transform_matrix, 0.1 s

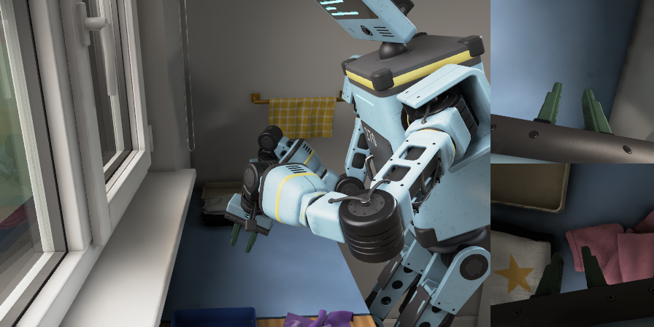R 396 -338 843, 14 -24 -96, -93 -37 -4, 28. L 475 162 892, 25 -28 -93, 90 -29 33, 30. Base. Camera 474 1174 1416, -1 -95 -30, -100 2 -3
right matrix: 0.350 -0.927 0.136 0.396 -0.896 -0.374 -0.239 -0.338 0.272 -0.038 -0.961 0.843; gripper: 0.028
left matrix: 0.365 0.896 0.255 0.475 0.915 -0.293 -0.278 0.162 -0.174 0.334 -0.926 0.892; gripper: 0.030
base: 0.000 0.000 0.000

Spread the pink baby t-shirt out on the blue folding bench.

right matrix: 0.348 -0.929 0.130 0.396 -0.897 -0.370 -0.241 -0.341 0.272 -0.033 -0.962 0.840
left matrix: 0.365 0.896 0.253 0.475 0.914 -0.293 -0.280 0.162 -0.177 0.333 -0.926 0.892
